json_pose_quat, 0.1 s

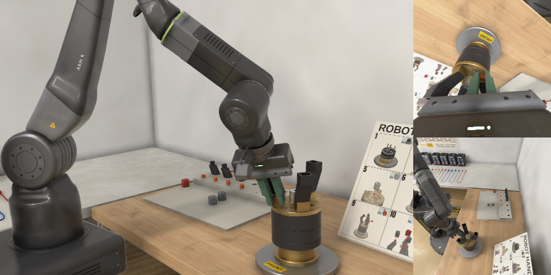R 366 -378 153, 44 0 -90, -35 92 -17, 13. Base. Camera -393 -896 466, 72 67 -19, 67 -74 -4
{"arm": {"position": [0.366, -0.378, 0.153], "rotation": [0.221, -0.196, 0.954, -0.043], "gripper": 0.013}, "base": [0.000, 0.000, 0.000]}

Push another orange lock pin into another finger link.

{"arm": {"position": [0.369, -0.377, 0.153], "rotation": [0.226, -0.195, 0.954, -0.042], "gripper": 0.023}}
